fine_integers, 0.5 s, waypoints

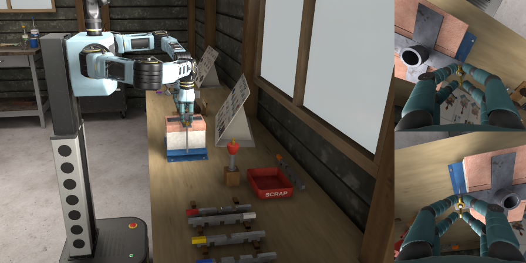R 421 -168 184, -1 0 -100, 15 99 0, 7, tips 19 -11 131, 19 12 131, -19 11 131, -19 -12 131. L 420 8 184, -1 2 -100, -43 90 2, 6, tips 19 11 131, 19 -11 131, -19 -11 131, -19 12 131. Base. Camera 274 -1536 677, 13 92 -37, 99 -14 0
42065,-16841,18428,-2405,-31255,-41,718,1864,-1097,13118,1857,1242,13085,-1857,1076,13138,-1857,-1158,13114,42007,772,18442,6982,-30608,-261,614,1871,1103,13122,1857,-1131,13145,-1857,-1080,13148,-1857,1174,13116,0,0,0

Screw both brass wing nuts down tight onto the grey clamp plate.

42043,-16826,17943,-18169,-25672,31,0,1865,-338,12960,1857,488,12907,-1857,22,12816,-1857,-260,12850,41976,786,17916,-9850,-29874,-245,42,1872,-158,12655,1857,772,12345,-1857,784,12388,-1857,-670,12356,9,25,2
